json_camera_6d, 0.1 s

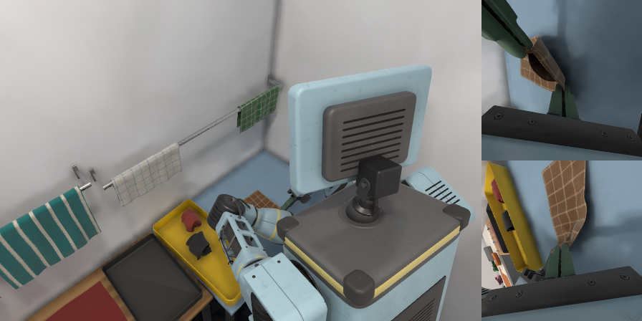R 183 198 1254, -61 71 36, 59 10 80, 2. L 145 283 1250, -35 12 93, 34 94 1, 2. Base. Camera 1099, 2 -72 -70
{"right": {"position": [0.183, 0.198, 1.254], "rotation": [-0.536, -0.698, 0.475, 0.587, 0.096, 0.804], "gripper": 0.002}, "left": {"position": [0.145, 0.283, 1.250], "rotation": [0.873, -0.323, 0.366, 0.343, 0.939, 0.011], "gripper": 0.002}, "base": [0.000, 0.000, 0.000]}

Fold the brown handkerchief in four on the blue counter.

{"right": {"position": [0.185, 0.195, 1.252], "rotation": [-0.536, -0.697, 0.475, 0.587, 0.096, 0.804], "gripper": 0.003}, "left": {"position": [0.142, 0.275, 1.240], "rotation": [0.872, -0.323, 0.367, 0.343, 0.939, 0.012], "gripper": 0.004}, "base": [0.000, 0.000, 0.000]}
